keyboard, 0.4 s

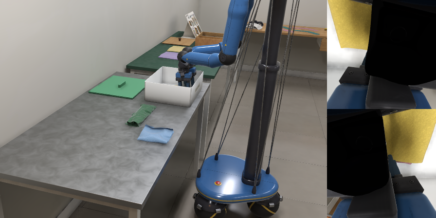R 202 755 2238, 12 99 -6, -94 13 32, 38. L 163 755 2135, 9 100 -1, 94 -9 -32, 40. Base. Camera 1612, 2 38 92, 100 -4 0

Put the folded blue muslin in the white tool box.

R> a8 r30 w3 i2 q1 j4 z4 L> a2 r30 w1 q1 j1 z3
